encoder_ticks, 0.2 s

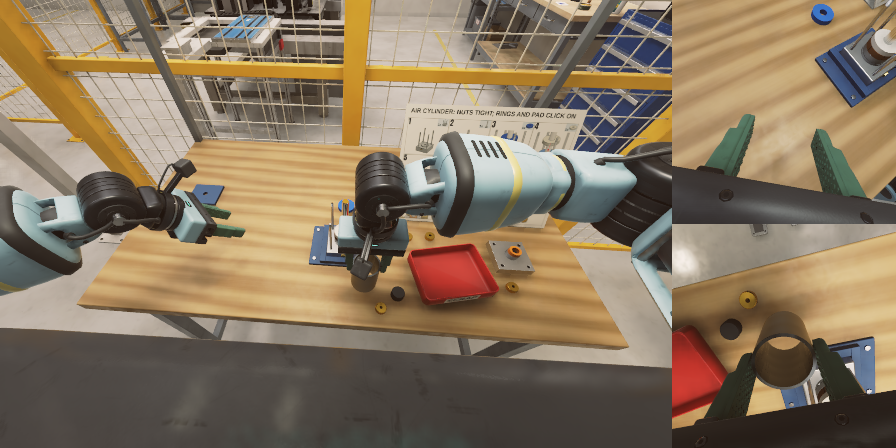R joints 101 22 -95 111 -96 85 -89, 381 -43 119, 0 0 -100, 2 100 0, 55. L joints 60 70 -56 122 -109 50 3, 463 254 128, 45 -46 -77, -71 -70 0, 56. Torso joints 482. Base. Camera 134 4 558, 62 3 -78, 6 -100 0
3202,2295,964,3314,953,3019,1035,55,2735,2844,1414,3437,811,2616,2082,56,482,0,0,2048

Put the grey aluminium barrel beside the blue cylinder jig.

3168,2294,931,3311,906,2988,1041,45,2736,2845,1414,3438,812,2617,2083,56,482,0,0,2048
